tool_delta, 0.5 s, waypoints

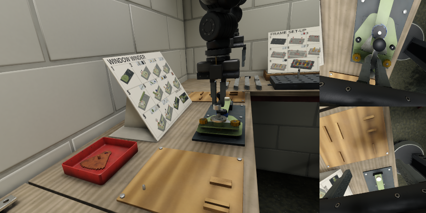R 317 93 851, 0 100 0, 91 0 -42, 100. L 158 162 514, 0 100 -1, 91 0 -42, 11. Base. Camera 1126, -3 29 96, 99 11 0

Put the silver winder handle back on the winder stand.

R499499500500500500500 L506502511500501500489 B500500500
